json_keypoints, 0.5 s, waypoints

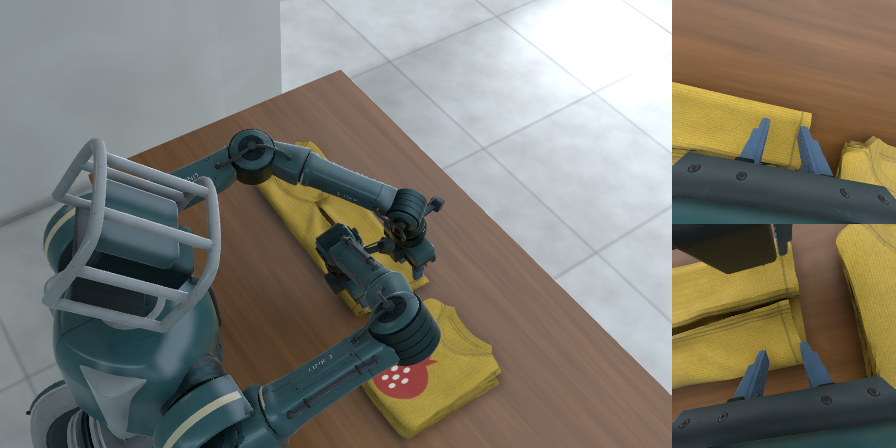R 456 -18 837, 29 0 -96, -3 -100 0, 43. L 586 -23 837, 18 0 -98, -2 -100 -1, 38. Base. Camera -114 -686 2132, 38 50 -78, 82 -57 4
{"right": {"points": [421.8, -17.9, 951.6, 457.0, 13.0, 836.8, 455.4, -49.5, 836.5]}, "left": {"points": [564.5, -23.0, 954.8, 585.3, -51.9, 836.5, 586.7, 6.2, 836.9]}, "base": [0.0, 0.0, 0.000]}

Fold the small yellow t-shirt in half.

{"right": {"points": [424.3, -19.1, 932.8, 456.6, 9.9, 817.2, 454.4, -48.7, 816.8]}, "left": {"points": [564.7, -20.9, 935.5, 585.4, -51.9, 817.3, 587.2, 10.2, 817.6]}}
